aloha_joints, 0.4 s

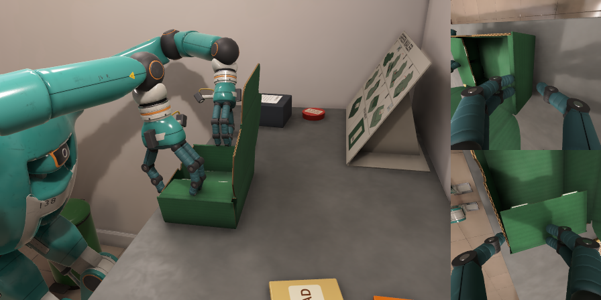R joints 142 56 -91 99 104 -86 77, 535 -88 934, 18 -7 -98, 98 -10 18, 66, tips 0 -42 145, 12 41 147, -12 41 147. L joints 125 77 -83 95 123 -67 -47, 569 147 928, 8 -50 -86, -1 86 -50, 36, tips 0 26 145, 12 -27 146, -12 -26 146. Torso joints 330. Base. Camera 828 -660 1321, -28 85 -44, 96 28 -7
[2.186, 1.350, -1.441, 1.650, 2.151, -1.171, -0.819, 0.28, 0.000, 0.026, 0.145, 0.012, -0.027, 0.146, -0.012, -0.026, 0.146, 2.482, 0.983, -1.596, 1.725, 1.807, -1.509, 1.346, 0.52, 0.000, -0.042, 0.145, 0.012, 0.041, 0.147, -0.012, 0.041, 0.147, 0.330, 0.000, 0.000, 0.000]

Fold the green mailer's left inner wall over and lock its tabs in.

[2.160, 1.336, -1.451, 1.650, 2.132, -1.153, -0.820, 0.19, 0.000, 0.027, 0.145, 0.012, -0.023, 0.146, -0.012, -0.024, 0.146, 2.456, 0.980, -1.601, 1.701, 1.827, -1.503, 1.319, 0.39, 0.000, -0.035, 0.145, 0.012, 0.041, 0.146, -0.012, 0.025, 0.147, 0.329, 0.000, 0.000, 0.000]
